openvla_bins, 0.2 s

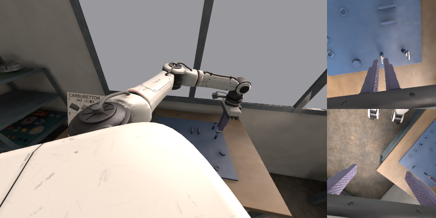R 347 101 137, 0 79 62, -34 -58 74, 128. L 329 104 633, 0 79 61, 17 -60 78, 14. Base. Head 70 38. Camera 587, 0 -79 -61

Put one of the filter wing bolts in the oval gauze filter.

128 128 128 128 128 128 255 128 136 134 128 128 128 28 128 128 128 128 128
